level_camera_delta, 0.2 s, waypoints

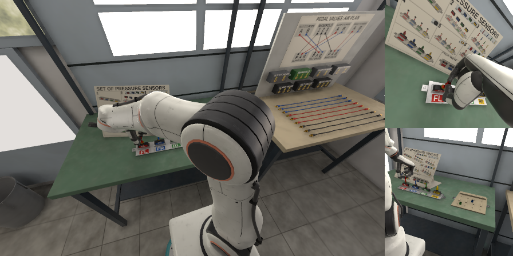R -271 552 484, 0 100 0, 11 0 99, 0, tips 24 51 154, 26 81 157, 9 64 89, -15 61 79, -31 59 72. Base. Camera 1492, 0 70 72, 100 0 0

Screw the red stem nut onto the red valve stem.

R501516499500500500500t501508497i501493496m500499500r500500500l501500500 B500500500
